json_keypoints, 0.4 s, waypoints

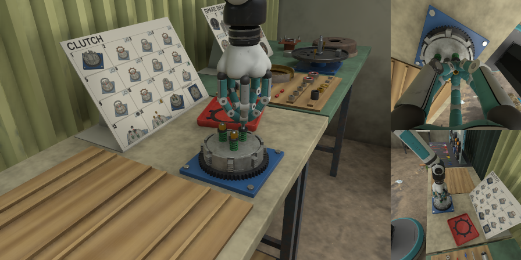R 554 -40 120, 0 0 -100, -87 50 0, 10, tips 0 -11 147, 10 -3 146, 7 11 146, -9 12 147, -13 -4 146. Camera 331 532 398, 46 -76 -45, -87 -49 -6
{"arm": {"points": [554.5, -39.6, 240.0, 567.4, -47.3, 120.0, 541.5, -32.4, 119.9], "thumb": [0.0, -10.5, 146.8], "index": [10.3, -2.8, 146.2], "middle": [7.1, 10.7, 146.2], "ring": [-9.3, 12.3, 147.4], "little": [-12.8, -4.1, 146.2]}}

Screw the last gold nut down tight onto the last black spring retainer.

{"arm": {"points": [554.7, -40.7, 236.6, 563.3, -46.0, 116.6, 545.9, -36.1, 116.6], "thumb": [0.0, 0.5, 140.4], "index": [-2.7, 0.9, 138.2], "middle": [-2.4, -0.8, 137.2], "ring": [-0.4, -4.6, 137.0], "little": [1.3, 2.7, 137.2]}}
